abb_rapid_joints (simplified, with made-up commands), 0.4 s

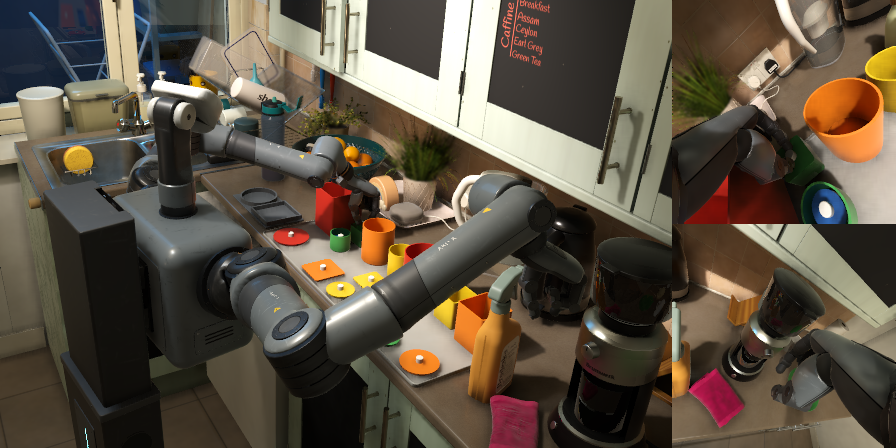R joints 102 132 -80 99 -89 82 -158, 398 -552 1215, 1 0 -100, 82 -57 0, 8, tips 17 29 123, 25 63 125, 6 44 75, -13 41 66. L joints 77 73 -82 104 68 -47 46, 664 210 979, 0 -1 -100, -97 23 0, 1, tips 16 -35 123, 25 -59 124, 6 -45 64, -14 -42 57. Torso joints 633. Base. Camera -444 -1088 1826, 55 70 -45, 80 -60 4
T_ROB_R: MoveAbsJ [102.4,132.3,-79.9,98.5,-88.6,81.8,-157.6], v10, fine, tool0;
T_ROB_R: g_MoveTo 7.8;
T_ROB_R: Set_thumb [17.1,29.2,123.3];
T_ROB_R: Set_index [25.0,63.3,124.6];
T_ROB_R: Set_middle [5.6,43.5,74.6];
T_ROB_R: Set_ring [-13.2,40.7,66.4];
T_ROB_L: MoveAbsJ [77.5,72.5,-82.1,103.8,68.1,-47.3,46.2], v10, fine, tool0;
T_ROB_L: g_MoveTo 0.7;
T_ROB_L: Set_thumb [15.9,-34.9,122.8];
T_ROB_L: Set_index [24.6,-59.2,124.3];
T_ROB_L: Set_middle [5.6,-45.0,63.6];
T_ROB_L: Set_ring [-13.5,-42.5,56.9];
Set_torso [632.8];
Set_base [0.0,0.0,0.0];

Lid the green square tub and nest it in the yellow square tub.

T_ROB_R: MoveAbsJ [102.4,132.3,-79.8,98.5,-88.5,81.9,-157.7], v20, fine, tool0;
T_ROB_R: g_MoveTo 7.6;
T_ROB_R: Set_thumb [17.2,29.1,123.3];
T_ROB_R: Set_index [24.9,63.0,124.6];
T_ROB_R: Set_middle [5.6,44.1,74.1];
T_ROB_R: Set_ring [-13.2,40.7,65.8];
T_ROB_L: MoveAbsJ [78.3,73.3,-81.2,104.6,69.6,-49.0,45.3], v30, fine, tool0;
T_ROB_L: g_MoveTo 0.5;
T_ROB_L: Set_thumb [17.3,-45.3,119.9];
T_ROB_L: Set_index [23.6,-48.3,120.4];
T_ROB_L: Set_middle [5.6,-45.1,63.5];
T_ROB_L: Set_ring [-13.4,-42.7,57.5];
Set_base [0.1,0.0,0.0];
